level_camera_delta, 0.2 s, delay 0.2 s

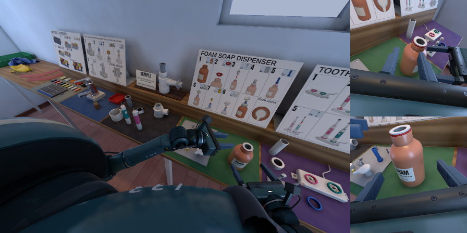R 292 469 195, -3 27 96, 100 -1 4, 110. L 208 394 270, 94 31 15, 16 -1 -99, 38. Base. Camera 548, 0 69 72, 100 0 0

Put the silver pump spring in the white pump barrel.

R500500500 L424545541494489526500
